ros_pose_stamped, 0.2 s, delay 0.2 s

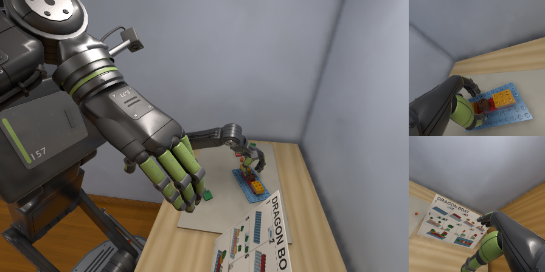R 463 -59 438, 0 0 -100, 100 0 0, 96, tips 15 -12 123, 21 106 124, 4 106 125, -13 107 122, -28 104 102. L 527 414 80, 0 -1 -100, -61 -79 1, 45, tips 15 -17 124, 24 -76 125, 6 -76 125, -10 -40 61, -21 -39 55. Base. Camera 611 -230 648, -35 77 -54, 91 41 -1
right_pose: {position: {x: 0.4630, y: -0.0588, z: 0.4381}, orientation: {x: -0.707, y: -0.707, z: 0.001, w: 0.001}}
right_gripper: {position: 0.0960}
right_thumb: {thumb_x: 0.0149, thumb_y: -0.0120, thumb_z: 0.1231}
right_index: {index_x: 0.0211, index_y: 0.1056, index_z: 0.1242}
right_middle: {middle_x: 0.0039, middle_y: 0.1063, middle_z: 0.1253}
right_ring: {ring_x: -0.0125, ring_y: 0.1067, ring_z: 0.1216}
right_little: {little_x: -0.0282, little_y: 0.1044, little_z: 0.1022}
left_pose: {position: {x: 0.5274, y: 0.4136, z: 0.0801}, orientation: {x: 0.946, y: -0.324, z: 0.003, w: 0.005}}
left_gripper: {position: 0.0447}
left_thumb: {thumb_x: 0.0146, thumb_y: -0.0165, thumb_z: 0.1241}
left_index: {index_x: 0.0237, index_y: -0.0763, index_z: 0.1250}
left_middle: {middle_x: 0.0063, middle_y: -0.0762, middle_z: 0.1249}
left_ring: {ring_x: -0.0098, ring_y: -0.0404, ring_z: 0.0608}
left_little: {little_x: -0.0212, little_y: -0.0389, little_z: 0.0551}
base: {forward: 0.0000, left: 0.0000, turn_left: 0.000}

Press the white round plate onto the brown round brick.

right_pose: {position: {x: 0.4633, y: -0.0587, z: 0.4378}, orientation: {x: -0.707, y: -0.707, z: 0.001, w: 0.001}}
left_pose: {position: {x: 0.5278, y: 0.4136, z: 0.0878}, orientation: {x: 0.946, y: -0.324, z: 0.002, w: 0.005}}
left_gripper: {position: 0.0441}
left_thumb: {thumb_x: 0.0150, thumb_y: -0.0170, thumb_z: 0.1242}
left_index: {index_x: 0.0236, index_y: -0.0769, index_z: 0.1250}
left_middle: {middle_x: 0.0059, middle_y: -0.0764, middle_z: 0.1249}
left_ring: {ring_x: -0.0097, ring_y: -0.0402, ring_z: 0.0652}
left_little: {little_x: -0.0210, little_y: -0.0389, little_z: 0.0579}
base: {forward: 0.0000, left: -0.0001, turn_left: 0.000}
